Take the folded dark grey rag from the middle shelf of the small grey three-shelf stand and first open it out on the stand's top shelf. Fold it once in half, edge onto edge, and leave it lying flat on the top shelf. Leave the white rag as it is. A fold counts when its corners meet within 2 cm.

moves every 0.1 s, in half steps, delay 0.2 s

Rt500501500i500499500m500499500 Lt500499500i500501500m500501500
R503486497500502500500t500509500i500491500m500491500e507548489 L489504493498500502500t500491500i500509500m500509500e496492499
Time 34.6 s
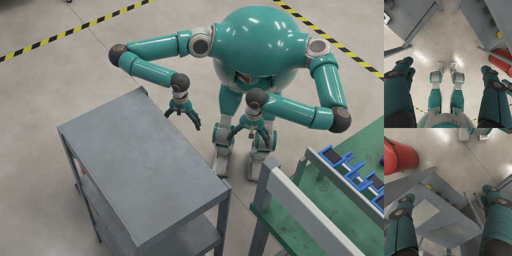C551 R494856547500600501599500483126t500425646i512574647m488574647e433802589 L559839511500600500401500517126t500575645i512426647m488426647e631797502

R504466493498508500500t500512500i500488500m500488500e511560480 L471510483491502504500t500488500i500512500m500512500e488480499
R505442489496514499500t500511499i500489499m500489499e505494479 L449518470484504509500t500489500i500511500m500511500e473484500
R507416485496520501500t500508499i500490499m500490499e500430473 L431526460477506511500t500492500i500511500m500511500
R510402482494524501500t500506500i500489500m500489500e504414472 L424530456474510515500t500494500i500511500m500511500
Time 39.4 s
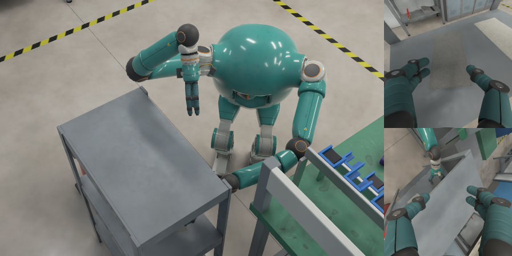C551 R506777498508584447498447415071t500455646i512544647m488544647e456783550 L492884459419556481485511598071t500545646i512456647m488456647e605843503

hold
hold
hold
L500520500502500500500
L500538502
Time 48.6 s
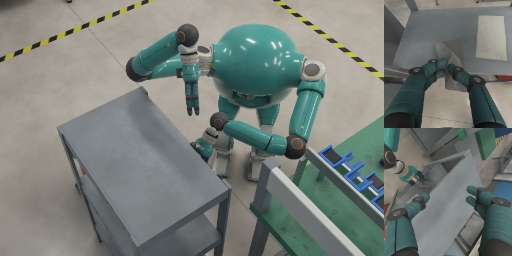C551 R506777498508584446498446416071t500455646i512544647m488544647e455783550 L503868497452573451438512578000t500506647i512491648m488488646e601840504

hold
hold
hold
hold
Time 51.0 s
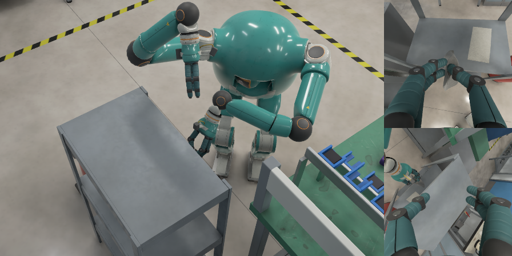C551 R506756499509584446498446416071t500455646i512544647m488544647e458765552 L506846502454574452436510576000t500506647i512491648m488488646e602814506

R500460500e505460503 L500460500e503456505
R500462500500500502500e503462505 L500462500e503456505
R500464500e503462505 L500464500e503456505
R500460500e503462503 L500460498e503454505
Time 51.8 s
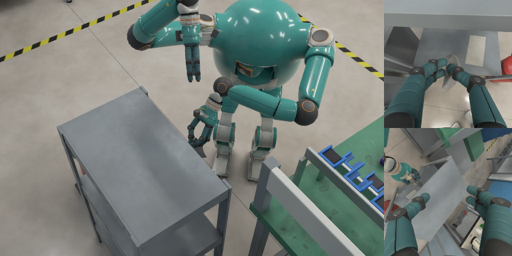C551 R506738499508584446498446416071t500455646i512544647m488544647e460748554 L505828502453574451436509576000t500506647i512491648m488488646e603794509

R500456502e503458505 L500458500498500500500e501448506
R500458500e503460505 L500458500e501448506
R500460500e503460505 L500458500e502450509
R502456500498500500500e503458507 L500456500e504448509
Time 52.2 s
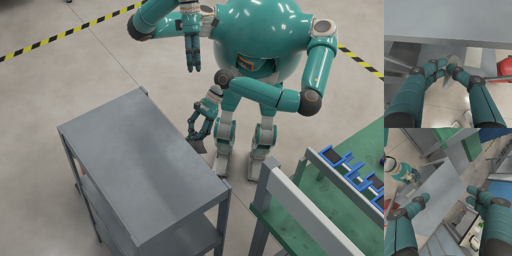C551 R506728499508584446498446416071t500455646i512544647m488544647e461738555 L506818502453574451436510576000t500506647i512491648m488488646e604783510

R502456502e502456509 L500456500e504446511
R500456502e504456509 L500456502e503444513
R498456500e506454510 L500454502e503440513
R498460498e506458510 L500460500e505446515
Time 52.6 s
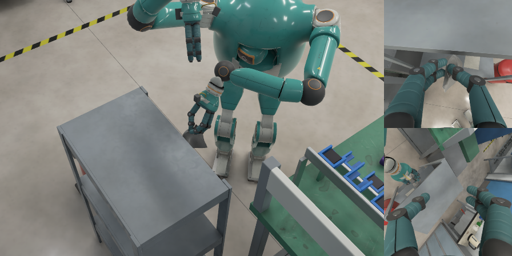C551 R507719500508583445498445416071t500455646i512544647m488544647e462729557 L506809502454573451436510576000t500506647i512491648m488488646e604771512

R500468498e504462511 L500468498e506450518
R500476498502500500500e500466516 L500476500502500500500e505452522
R499488496e502478511 L500488500e504466517
R499498494e504496501 L500498500e502486509
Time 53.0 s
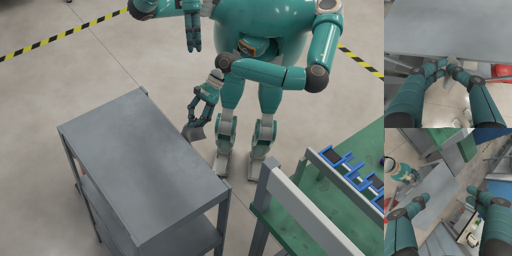C551 R507711499508583445498445416071t500455646i512544647m488544647e463720559 L505800502454574451436510576000t500506647i512491648m488488646e605759516

R497508493e504506493 L502506500502500498500
R498500498500500500500 L500498500
hold
hold
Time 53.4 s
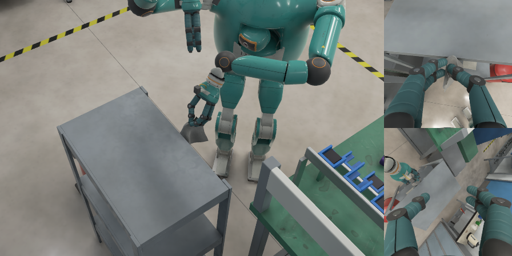C551 R506710498508584446498446416071t500455646i512544647m488544647e463718560 L506800502454575452436509576000t500506647i512491648m488488646e606755518

hold
hold
hold
hold
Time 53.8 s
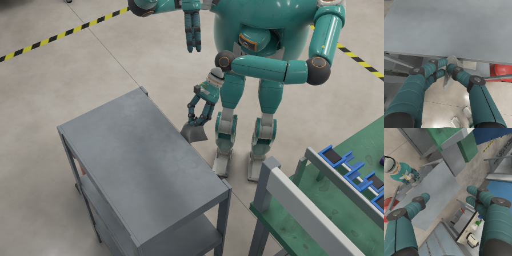C551 R506710498508584446498446416071t500455646i512544647m488544647e463718560 L505799502454575452436509576000t500506647i512491648m488488646e606755518

hold
hold
hold
hold
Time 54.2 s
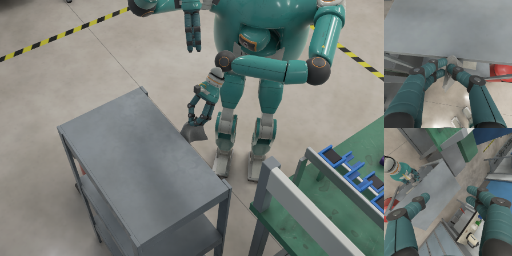C551 R506710498508584446498446416071t500455646i512544647m488544647e463718560 L506799502454575452436509576000t500506647i512491648m488488646e606755518

hold
hold
R500510502495508493500t500508500i500492500m500492500e482506514 L507482485498502502500
R500524502487516487500t500512500i500488500m500488500 L517462469
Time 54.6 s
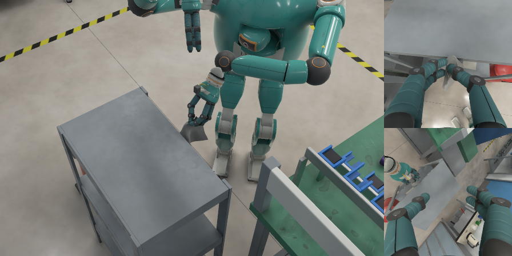C551 R506710498508584446498446416071t500455646i512544647m488544647e463718560 L505799502454575452436509576000t500506647i512491648m488488646e606755518

R498540500480526479500t500512500i500488500m500488500 L527440453496504501500
R498552500476532472500t500503500i500498500m500498500 L532426440494506501500
R498558500472534469500t500512497i500491498m500491498 L536420434493506503500
R498558500472536471500t500503500i500498500m500498500 L538418435495504503500
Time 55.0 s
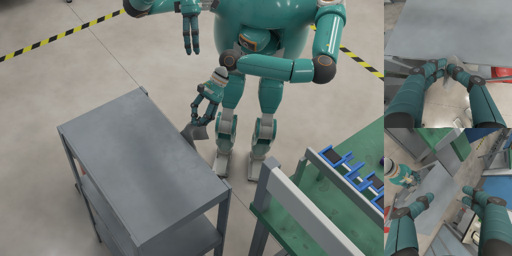C551 R506715498509578438483440422051t500465646i512534647m488534647e457723564 L509791496453573451437510577000t500506647i512491648m488488646e611751516

R500558500472536469500t500513497i500490498m500490498 L538418433495504503500
R500558500472534469500t500499501i500499501m500499501 L534418432493506503500
R500560500472534469500t500505499i500495500m500495500 L524420432494506501500
R500560500472536469500t500495501i500502501m500502501 L510418430492506500500
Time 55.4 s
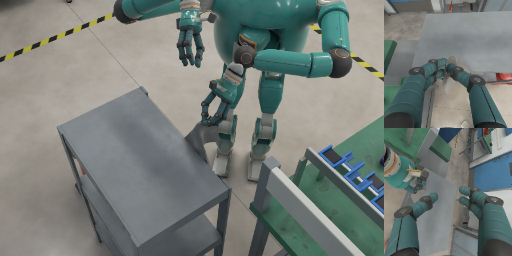C551 R506727497506561421450433445037t500474645i512528646m488528646e448735572 L517774481449570450440513579000t500506647i512491648m488488646e620742515

R500560498472536469500t500496501 L491420430491506502500
R503560497472534471500 L475422431491506502500
R505564495472534471500 L464428432491506502500
R510566494472536471500e529572464 L461436440493504503500
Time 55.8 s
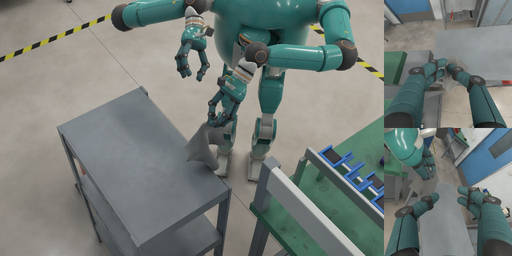C551 R505740497495542410424440476037t500473645i512527646m488527646e445747575 L519756466446567449443516581000t500506647i512491648m488488646e620734515

R521572490469536472500e547582449 L476462462496502501500
R534578487469536474500e564592443 L492486488
R553584483472532479500
R567578478476524486500e599606453
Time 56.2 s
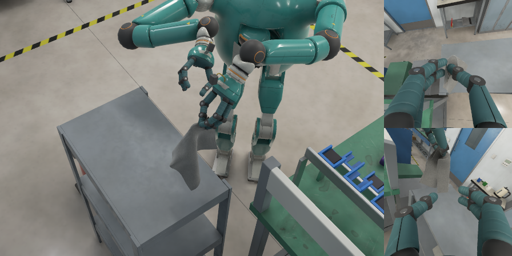C551 R507754496478525406410457509039t500471645i512528646m488528646e451763567 L512743454444564448446519582000t500506647i512491648m488488646e607728520

R564572480483518494500e596608475
R555556484486512497500e586592493
R542538489490508500500e565568503
R528530492494506501500e547552509
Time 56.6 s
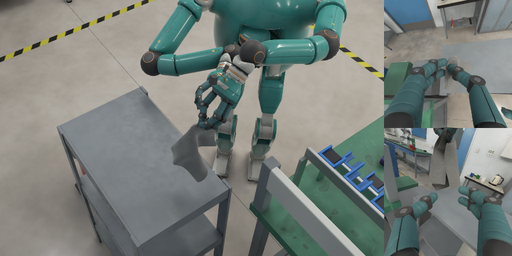C551 R520772492462513408410471533039t500471645i512528646m488528646e471786558 L512743453444564448446520582000t500506647i512491648m488488646e606728519

R515514495e525526506
hold
hold
hold
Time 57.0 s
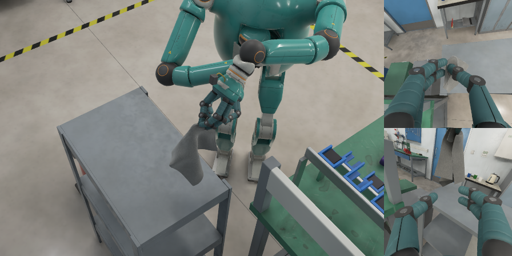C551 R526778490458509410412474539039t500471645i512528646m488528646e482797559 L512743454444564447446520582000t500506647i512491648m488488646e607728519

hold
hold
hold
hold
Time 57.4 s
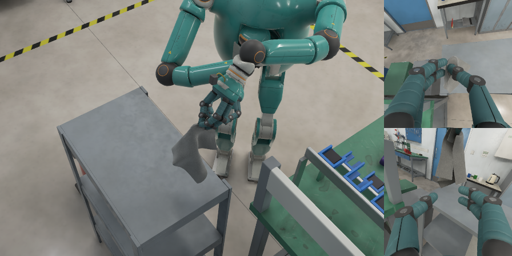C551 R527778490458509410412474539039t500471645i512528646m488528646e482797559 L512743453444564447446520582000t500506647i512491648m488488646e607728520

hold
hold
hold
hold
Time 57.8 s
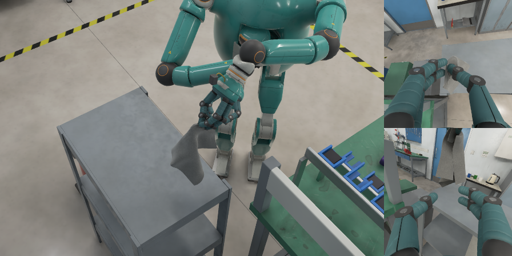C551 R526778490458509410412474539039t500471645i512528646m488528646e482797559 L512743454444564447446520582000t500506647i512491648m488488646e607728519

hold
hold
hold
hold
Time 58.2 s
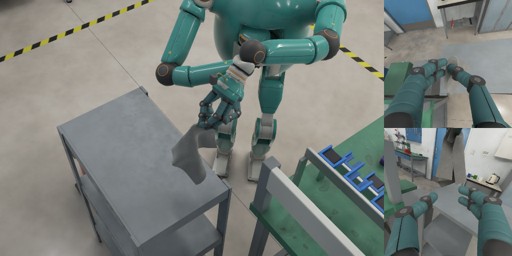C551 R526778490458509410412474539039t500471645i512528646m488528646e482797559 L512743454444564447446520582000t500506647i512491648m488488646e607728519

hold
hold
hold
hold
